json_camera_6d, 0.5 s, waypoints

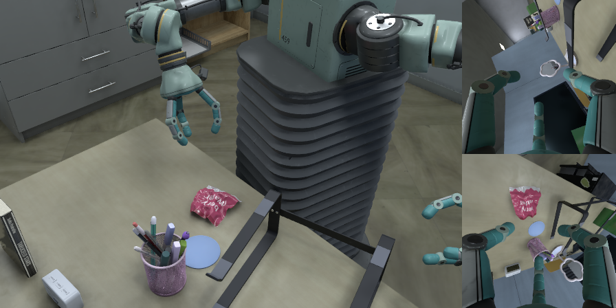R -80 -48 1017, 28 93 23, 42 10 -90, 77, tips 0 -53 147, 38 22 147, -38 22 147. L 339 141 742, -99 14 -2, 8 72 69, 77, tips 0 53 147, 38 -22 147, -38 -22 147. Camera 803, 1 -78 -63
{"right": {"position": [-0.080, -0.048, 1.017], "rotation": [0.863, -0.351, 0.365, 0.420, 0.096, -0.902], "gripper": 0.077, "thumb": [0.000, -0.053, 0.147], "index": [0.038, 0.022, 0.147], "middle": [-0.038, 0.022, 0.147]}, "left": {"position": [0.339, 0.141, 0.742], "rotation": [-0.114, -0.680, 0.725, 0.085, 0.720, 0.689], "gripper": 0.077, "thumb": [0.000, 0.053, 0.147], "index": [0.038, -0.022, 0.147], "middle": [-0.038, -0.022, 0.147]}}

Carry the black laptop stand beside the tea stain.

{"right": {"position": [-0.026, 0.011, 0.980], "rotation": [0.848, -0.383, 0.366, 0.270, -0.282, -0.921], "gripper": 0.051, "thumb": [0.000, -0.038, 0.145], "index": [0.022, 0.013, 0.144], "middle": [-0.022, 0.013, 0.144]}, "left": {"position": [0.339, 0.176, 0.770], "rotation": [-0.114, -0.679, 0.725, 0.086, 0.721, 0.688], "gripper": 0.051, "thumb": [0.000, 0.038, 0.145], "index": [0.023, -0.013, 0.144], "middle": [-0.023, -0.013, 0.144]}}
